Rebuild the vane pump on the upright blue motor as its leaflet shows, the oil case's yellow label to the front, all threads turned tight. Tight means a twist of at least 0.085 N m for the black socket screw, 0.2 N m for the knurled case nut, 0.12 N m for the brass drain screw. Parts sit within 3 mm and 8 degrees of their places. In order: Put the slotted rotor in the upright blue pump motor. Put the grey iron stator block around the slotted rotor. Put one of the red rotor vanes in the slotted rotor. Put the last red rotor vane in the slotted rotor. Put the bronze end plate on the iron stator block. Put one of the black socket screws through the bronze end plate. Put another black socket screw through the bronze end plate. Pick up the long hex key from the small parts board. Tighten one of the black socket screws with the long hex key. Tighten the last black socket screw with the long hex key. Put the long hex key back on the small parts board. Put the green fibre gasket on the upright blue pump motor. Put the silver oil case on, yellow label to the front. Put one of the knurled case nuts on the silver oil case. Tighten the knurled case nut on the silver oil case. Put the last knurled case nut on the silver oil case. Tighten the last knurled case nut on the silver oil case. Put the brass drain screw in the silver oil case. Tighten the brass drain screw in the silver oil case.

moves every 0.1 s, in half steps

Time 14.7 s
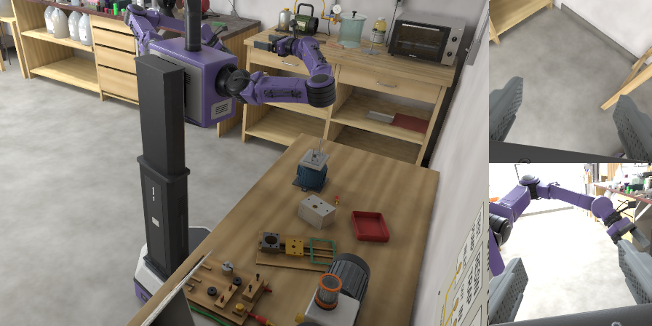C532 R529616675423507563563493578094e572621556 L502669771576564506509499400094e384613735

B499500485
B499500473
L504500499 B500500462
L506500500 B500500452
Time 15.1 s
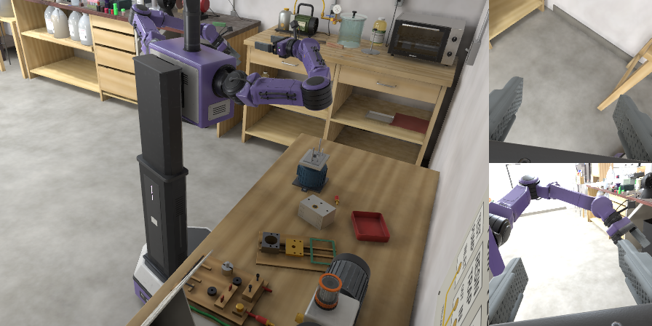C532 R532616669427507568568492573094e567621548 L510669767577564502502500400094e392613739

R504500499 B500500444
L502500498 B500500436
R499498496 B500500429
B500500423
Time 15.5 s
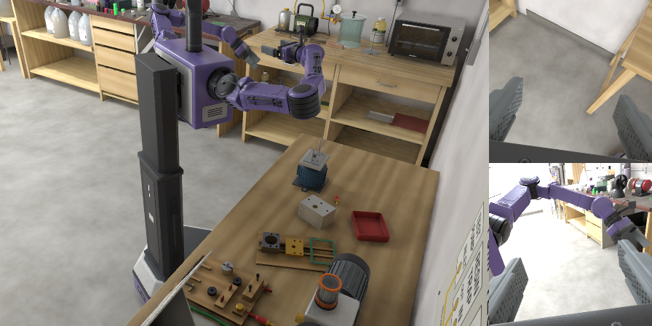C532 R539616655440507580579492560094e553621530 L536669755576564488485500401094e414613748

B500500418
B500500415
R500500498 B500500414
L500498498 B500500414
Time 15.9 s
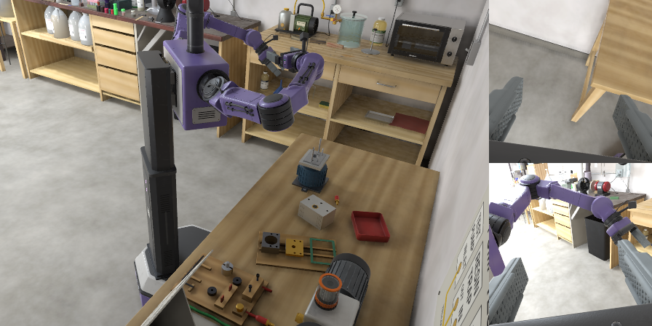C532 R545616633460507591591492540094e529622509 L565669732571564471462500407094e445613754

B500500415
B500500417
B500500421
B500500426
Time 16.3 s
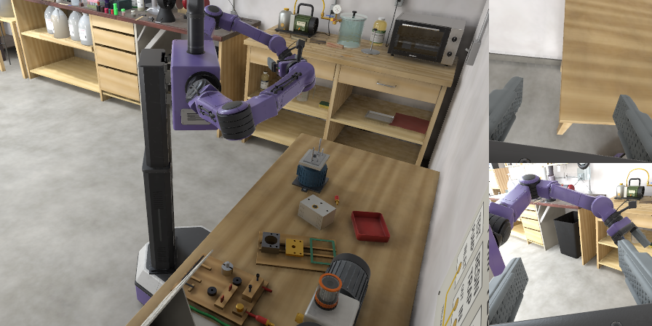C532 R545616611483507598598492518094e500622494 L588669702562564455442500419094e476612752

B500500433
B500500441
R499500503 L499500503 B500500450
B500500459
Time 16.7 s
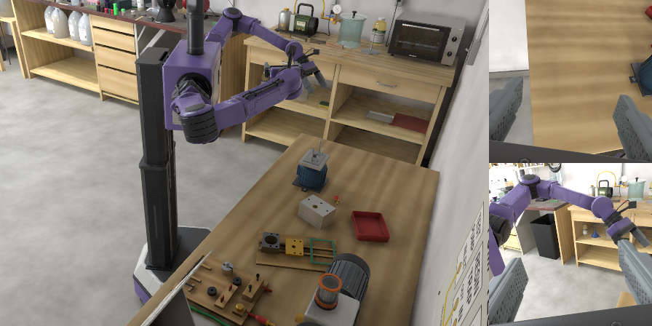C532 R542616597498507600600492502094e478622488 L599669680554564446430500429094e498612746

L498500504 B500500469
B500500480
hold
R500500503 L500500503
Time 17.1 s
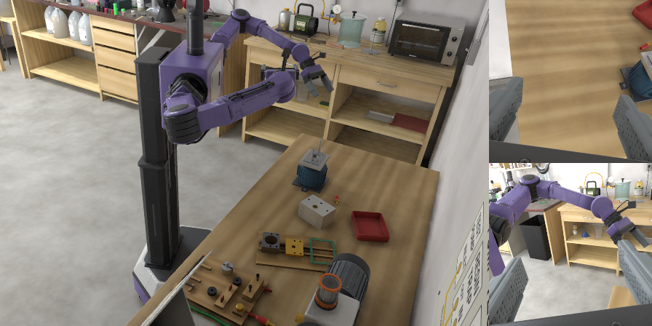C532 R540616590506507600600492494094e469622486 L603669668550564442424500435094e506613743

hold
hold
hold
hold
